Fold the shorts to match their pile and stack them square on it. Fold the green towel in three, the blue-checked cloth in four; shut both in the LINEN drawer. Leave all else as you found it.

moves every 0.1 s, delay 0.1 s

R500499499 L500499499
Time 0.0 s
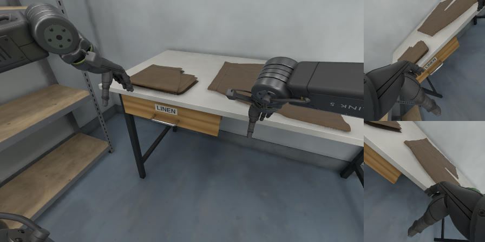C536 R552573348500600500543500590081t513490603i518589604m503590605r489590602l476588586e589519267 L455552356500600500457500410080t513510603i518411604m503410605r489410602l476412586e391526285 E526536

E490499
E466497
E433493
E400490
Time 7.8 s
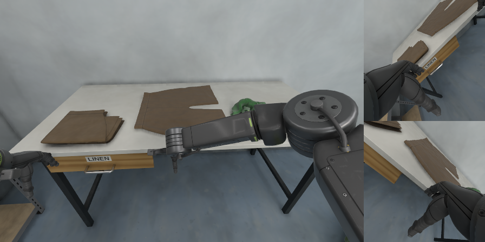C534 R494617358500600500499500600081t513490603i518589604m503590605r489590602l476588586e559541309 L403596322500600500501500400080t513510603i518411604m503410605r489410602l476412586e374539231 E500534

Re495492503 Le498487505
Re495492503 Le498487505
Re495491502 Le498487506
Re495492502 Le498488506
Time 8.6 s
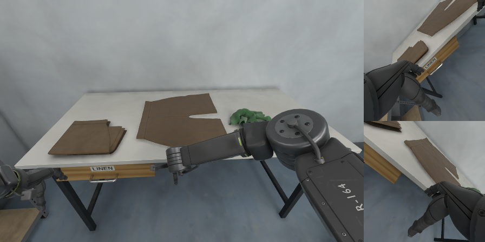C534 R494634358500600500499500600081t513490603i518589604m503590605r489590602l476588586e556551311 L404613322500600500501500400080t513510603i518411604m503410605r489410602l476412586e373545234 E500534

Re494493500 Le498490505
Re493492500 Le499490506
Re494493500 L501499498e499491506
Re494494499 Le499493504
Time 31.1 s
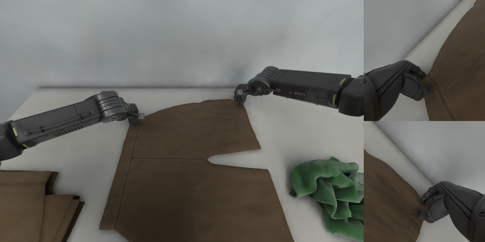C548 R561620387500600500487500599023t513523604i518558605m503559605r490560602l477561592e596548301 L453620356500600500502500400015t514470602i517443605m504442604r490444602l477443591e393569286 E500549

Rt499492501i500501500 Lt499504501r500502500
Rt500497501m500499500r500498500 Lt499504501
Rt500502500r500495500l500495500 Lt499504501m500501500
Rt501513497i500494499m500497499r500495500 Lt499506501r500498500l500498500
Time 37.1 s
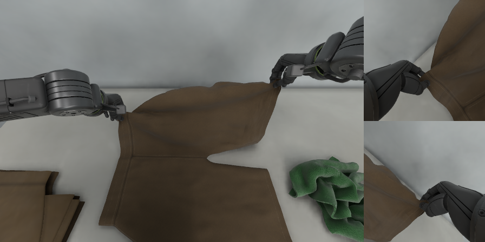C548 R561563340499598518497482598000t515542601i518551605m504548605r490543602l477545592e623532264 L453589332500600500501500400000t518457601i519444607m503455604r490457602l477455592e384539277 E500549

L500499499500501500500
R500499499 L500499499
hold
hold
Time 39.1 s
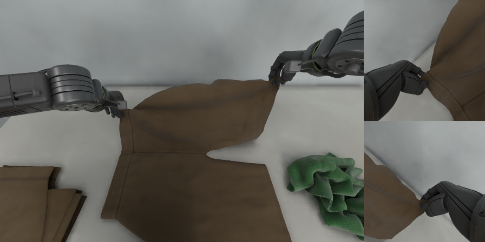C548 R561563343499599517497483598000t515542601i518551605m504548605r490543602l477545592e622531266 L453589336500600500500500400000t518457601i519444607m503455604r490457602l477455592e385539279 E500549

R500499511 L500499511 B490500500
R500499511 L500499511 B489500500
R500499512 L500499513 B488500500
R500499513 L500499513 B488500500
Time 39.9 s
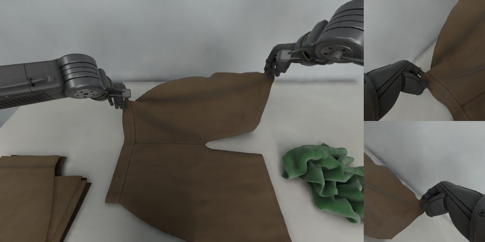C548 R561563353499599517497483599000t515542601i518551605m504548605r490543602l477545592e619529271 L453589346500600500500500400000t518457601i519444607m503455604r490457602l477455592e388539283 E500549

R500498517 L500499516e509496509 B484500500
R499499518 L499499518e507497508 B484500500
R499499518 L499499519 B484500500
R499500519 L499499519 B484500500
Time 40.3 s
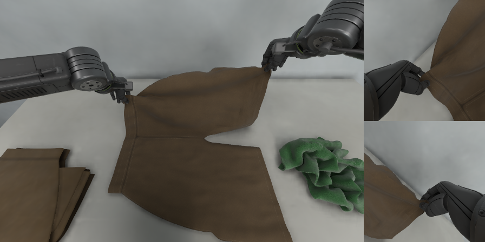C548 R561563359499599517497483598000t515542601i518551605m504548605r490543602l477545592e617527275 L453589352500600500500500400000t518457601i519444607m503455604r490457602l477455592e390538286 E500549

R500500519 L500500519 B484500500
R500499519 L500499519 B483500500
R500499520 L500499520 B482500500
R500498520 L500499520 B482500500
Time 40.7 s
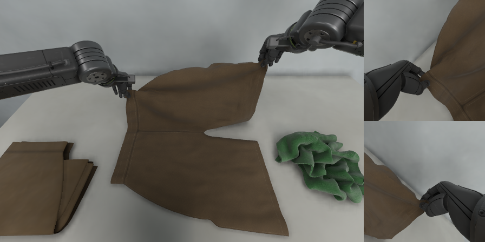C548 R561564366499599517497483599000t515542601i518551605m504548605r490543602l477545592e614526279 L453589359500600500500500400000t518457601i519444607m503455604r490457602l477455592e393538289 E500549

R500498520 L500499520 B483500500
R500499520 L500499521 B483500500
R500500521 L500499521 B482500500
R500499520 L499499520e513499511 B482500500
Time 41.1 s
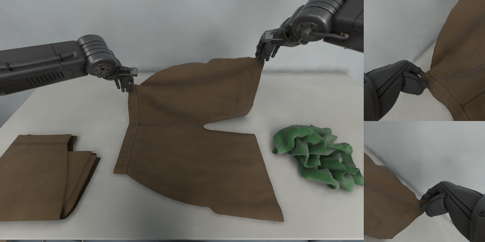C548 R561563374499599517497483599000t515542601i518551605m504548605r490543602l477545592e610526284 L453589367500600500500500400000t518457601i519444607m503455604r490457602l477455592e397539292 E500549

R500498519 L499499519e513497510 B483500500
R500498520 L500499520e514499511 B483500500
R500499521 L500499521 B483500500
R499500520 L500499520 B483500500
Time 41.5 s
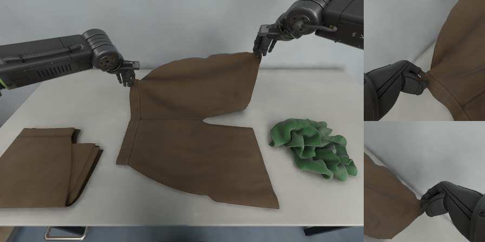C548 R561563382499599517497483599000t515542601i518551605m504548605r490543602l477545592e606526289 L453589375500600500500500400000t518457601i519444607m503455604r490457602l477455592e401538296 E500549

R500499519 L499499519 B483500500
R500499518 L499499519 B483500500
R500499518 L500499518 B484500500
R500499518 L500499518 B484500500
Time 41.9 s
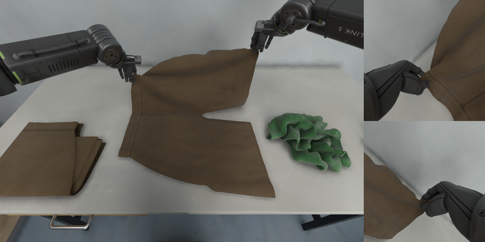C548 R561563389499599517497483599000t515542601i518551605m504548605r490543602l477545592e601526293 L453589382500600500500500400000t518457601i519444607m503455604r490457602l477455592e405539299 E500549

R499499518 L500499518 B485500500
R500499517 L499499517 B485500500
R500499516 L500499516 B486500500
R500499515 L500499515 B487500500
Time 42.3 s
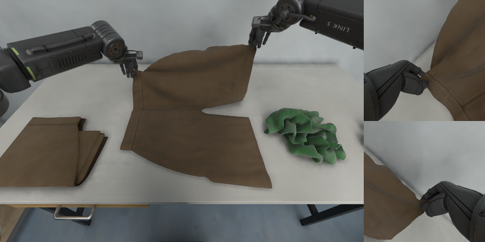C548 R560563395499599517497483599000t515542601i518551605m504548605r490543602l477545592e596527297 L452589388500600500500500400000t518457601i519444607m503455604r490457602l477455592e410540302 E500549

R500498514 L500499515 B487500500
R499499514 L500499514 B488500500
R500499513 L499499513 B488500500
R500499512 L500499512 B489500500
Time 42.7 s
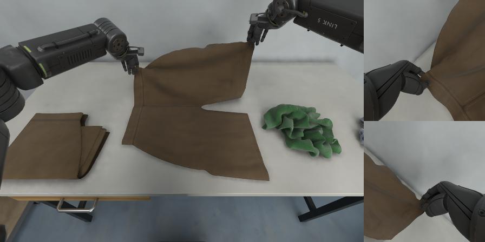C548 R560563401499599517497483598000t515542601i518551605m504548605r490543602l477545592e591529301 L453589394500600500500500400000t518457601i519444607m503455604r490457602l477455592e414542304 E500549

R500500511 L500500511 B490500500
R500499510 L500499510 B491500500
R499499509 L499499509 B492500500
R500499508 L500499508 B492500500
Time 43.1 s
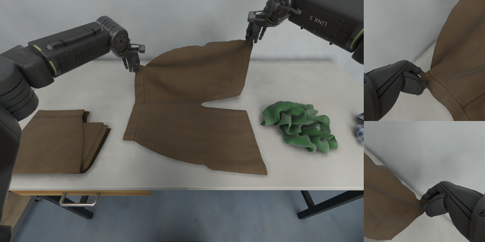C548 R560563405499599517497483598000t515542601i518551605m504548605r490543602l477545592e587530303 L452589398500600500500500400000t518457601i519444607m503455604r490457602l477455592e419543306 E500549

R500499506 L500499507 B493500500
R500499505 L500499506 B494500500
R499499504 L500499504 B495500500
R499499504 L500499503 B496500500
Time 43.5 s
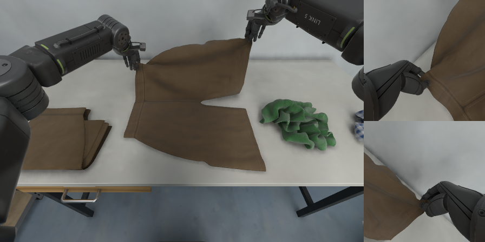C548 R560563408499599517497483598000t515542601i518551605m504548605r490543602l477545592e583531305 L452589401500600500500500400000t518457601i519444607m503455604r490457602l477455592e423544308 E500549

R500499502 L500499502 B497500500
R500499501 L499499501
L499499500
hold
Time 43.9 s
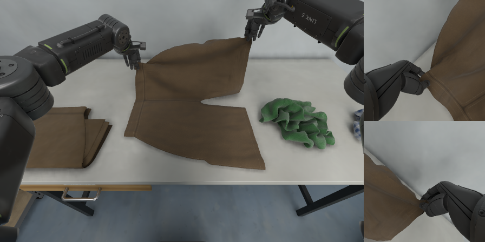C548 R560563410499599517497483598000t515542601i518551605m504548605r490543602l477545592e581532306 L452589402500600500500500400000t518457601i519444607m503455604r490457602l477455592e425544308 E500549

L500499499
hold
hold
hold
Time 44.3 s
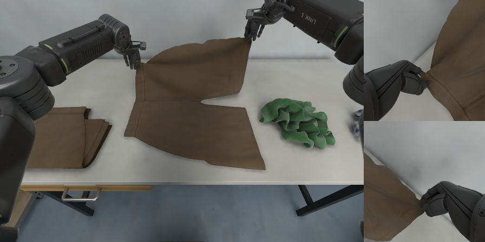C548 R560563410499598517497483598000t515542601i518551605m504548605r490543602l477545592e580532306 L452589403500600500500500400000t518457601i519444607m503455604r490457602l477455592e425544308 E500549

hold
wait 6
R500500498 L500500498
Re498499502 Le503499501
Re499496502 Le503496501
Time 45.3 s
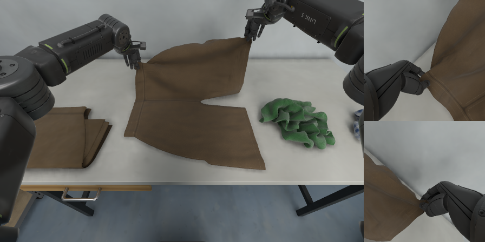C548 R560563410499598517497483598000t515542601i518551605m504548605r490543602l477545592e580532306 L452589403500600500500500400000t518457601i519444607m503455604r490457602l477455592e425544308 E500549

Re500492502 Le503493502
Re501491502 Le504493502
Re501490502 Le504492502
Re501489502 Le504491502
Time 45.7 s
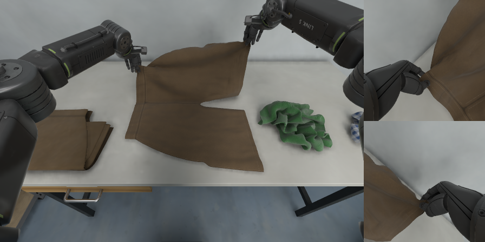C548 R560568410499598517497483598000t515542601i518551605m504548605r490543602l477545592e582534306 L453594403500600500500500400000t518457601i519444607m503455604r490457602l477455592e425546308 E500549

Re500488502 Le505489502
Re500488502 Le505490502
Re499488503 Le506490502
Re499488503 Le507490502
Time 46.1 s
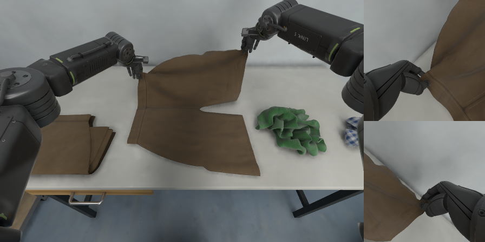C548 R560576410499598517497483598000t515542601i518551605m504548605r490543602l477545592e583537306 L453602403500600500500500400000t518457601i519444607m503455604r490457602l477455592e425550308 E500549

Re498487503 Le508489502
Re498488503 Le508489501
Re497490503 Le508491501
Re497492503 L499498498e507493501
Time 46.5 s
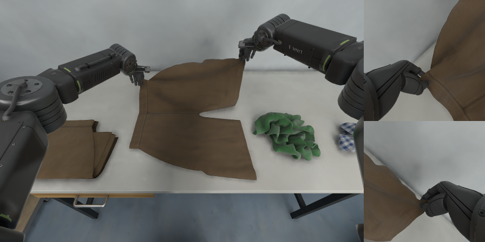C548 R560585410499598517497483598000t515542601i518551605m504548605r490543602l477545592e584541307 L453611403500600500500500400000t518457601i519444607m503455604r490457602l477455592e427555309 E500549

R499499498e496494502 Le507495501
R499497498
hold
hold
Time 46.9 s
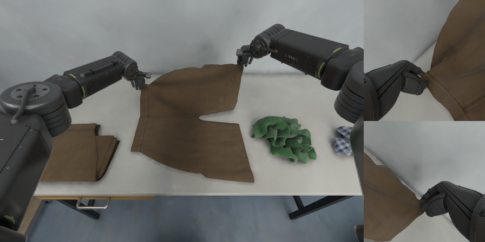C548 R560590410499598517497483598000t515542601i518551605m504548605r490543602l477545592e583543307 L452616403500600500500500400000t518457601i519444607m503455604r490457602l477455592e428558309 E500549

hold
hold
hold
hold
R499497490 L499497493501500500500
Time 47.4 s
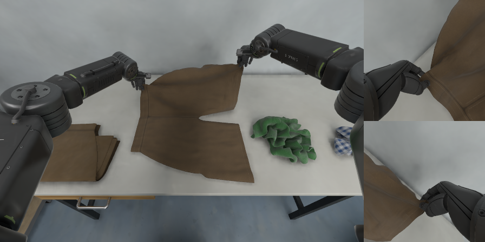C548 R560590410499598517497483598000t515542601i518551605m504548605r490543602l477545592e583543307 L452616403500600500500500400000t518457601i519444607m503455604r490457602l477455592e428558309 E500549

R499495481 L499496488502500500500
R499493469500499500500 L499494481504500500500
R499492460 L499493476505500500500
R498492454500498500500 L499494473505500500500
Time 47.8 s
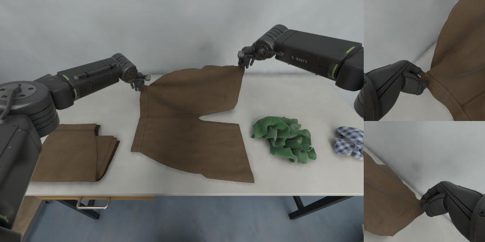C548 R560589403499598518496482598000t515542601i518551605m504548605r490543602l477545592e589540304 L452615399500600503500503400000t518457601i519444607m503455604r490457602l477455592e422556307 E500549

R498494453 L499496472505500499500
R498497453 L499497473505500499500
R499500454499499500500 L499499473505500499500e478496489
R499502454499498500500 L499501473505500500500
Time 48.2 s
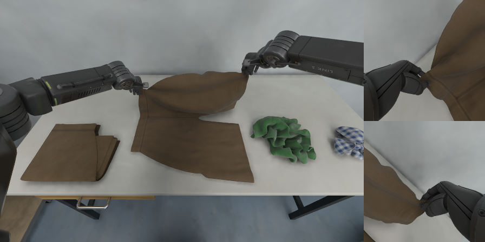C548 R560588388499598518495482598000t515542601i518551605m504548605r490543602l477545592e601536295 L452614390500600510501510401000t518457601i519444607m503455604r490457602l477455592e411554303 E500549

R499504454 L499502473505501500500
R498507453499498500500 L499502473505501500500
R498509454e520502477 L499504473505501500500
R498511455499498500500 L499506474505500500500
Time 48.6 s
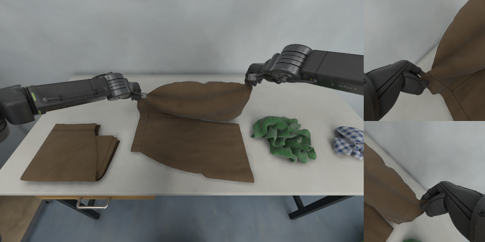C548 R560589372499598518493482598000t515542601i518551605m504548605r490543602l477545592e611536286 L452615382500599517500517401000t518457601i519444607m503455604r490457602l477455592e403553298 E500549

R499514456 L499507475506500500500
R499517457 L499508475506500499500
R499520458499499500500 L499510476506500499500
R499523460500498500500 L499512477505500500500l500501500
